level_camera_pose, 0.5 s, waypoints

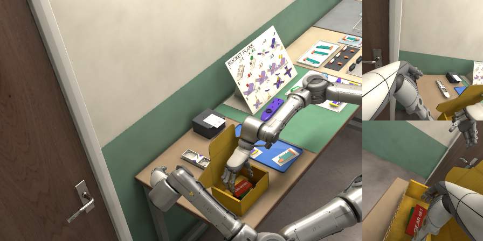R 45 1340 1252, 5 99 -11, -81 -3 -59, 93, tips 9 -8 134, 26 101 136, 7 101 136, -11 102 132. L -181 1115 1100, 46 67 58, 78 0 -62, 104, tips 9 10 133, 25 -112 135, 7 -113 135, -11 -113 131. Base. Camera 2218, -9 62 78, 99 15 0
R511835563505599489419497441093t500500500i500500500m500500500r500500500 L455779525546567558578500438104t500500500i500500500m500500500r500500500 B500500500

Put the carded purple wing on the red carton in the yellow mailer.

R522821572502599489409497460104t499488493i499519495m500518495r500518496
